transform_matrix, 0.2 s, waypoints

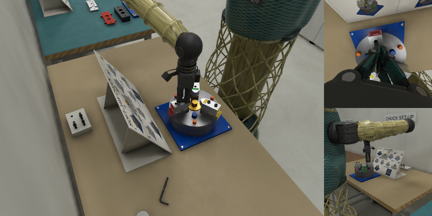R 641 -45 165, 0 1 -100, -82 -57 -1, 4. Base. Camera 1197 246 832, -53 -37 -76, -58 81 1
matrix: 0.570 -0.822 0.003 0.641 -0.822 -0.570 0.009 -0.045 -0.006 -0.008 -1.000 0.165; gripper: 0.004
base: 0.000 0.000 0.000

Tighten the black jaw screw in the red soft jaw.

matrix: 0.615 -0.789 0.006 0.640 -0.789 -0.615 0.005 -0.045 -0.001 -0.008 -1.000 0.165; gripper: 0.016
